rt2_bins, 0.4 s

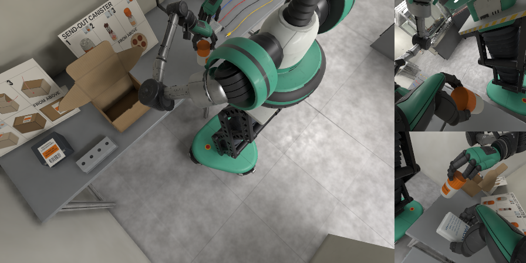R 398 -144 1059, 1 1 -100, -1 100 1, 49, tips 15 12 125, 21 76 125, 4 77 125, -13 76 122, -28 75 109. L 309 8 1095, 0 -1 -100, 58 82 -1, 54, tips 15 -13 124, 24 -82 125, 7 -83 125, -10 -43 56, -22 -42 51. Base. Camera -124 521 1846, 21 -25 -94, -72 -69 2

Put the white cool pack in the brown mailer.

0 128 128 128 128 128 128 165 128 128 128 128 128 128 128 128 128 128 128 128 128 128 128 128 128 128 128 128 128 150 128 128 128 128 128 128 128 128 128 128 128 128 128 128 128 127 139 128
